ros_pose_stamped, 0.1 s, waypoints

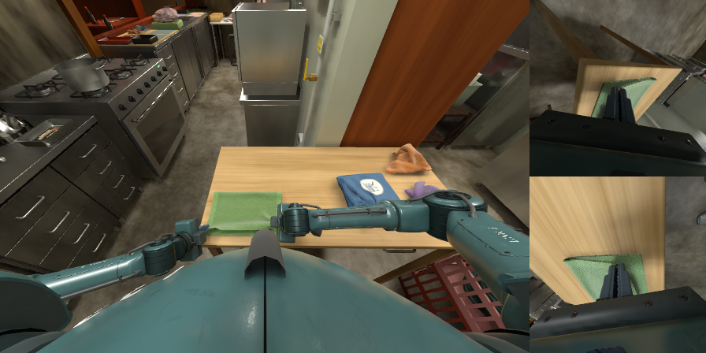R 394 -51 830, 41 13 -90, -91 6 -41, 4. L 374 206 832, 67 -16 -73, 75 14 65, 3. Base. Head 0 49. Camera 107 0 1410, 66 0 -75, 0 -100 0
right_pose: {position: {x: 0.3941, y: -0.0513, z: 0.8303}, orientation: {x: -0.679, y: 0.700, z: -0.102, w: 0.197}}
right_gripper: {position: 0.0036}
left_pose: {position: {x: 0.3735, y: 0.2058, z: 0.8322}, orientation: {x: 0.630, y: 0.683, z: 0.178, w: 0.324}}
left_gripper: {position: 0.0026}
base: {forward: 0.0000, left: 0.0000, turn_left: 0.000}
head: {pan: 0.001, tilt: 0.851}

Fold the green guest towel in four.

right_pose: {position: {x: 0.3911, y: -0.0525, z: 0.8305}, orientation: {x: -0.679, y: 0.698, z: -0.103, w: 0.203}}
right_gripper: {position: 0.0022}
left_pose: {position: {x: 0.3699, y: 0.2070, z: 0.8312}, orientation: {x: 0.629, y: 0.686, z: 0.172, w: 0.324}}
left_gripper: {position: 0.0000}
base: {forward: -0.0001, left: 0.0001, turn_left: 0.000}
head: {pan: 0.015, tilt: 0.848}
